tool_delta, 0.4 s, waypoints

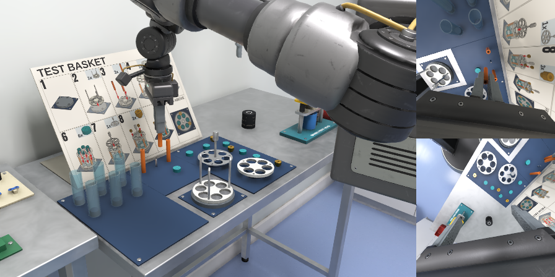R 141 227 1035, 1 100 0, -99 0 -14, 110. L -114 389 919, 0 100 0, -31 0 95, 10. Base. Camera 492, 0 42 91, 100 -1 0

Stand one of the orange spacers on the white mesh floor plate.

R500501500 L459423466500500500497 B500500500
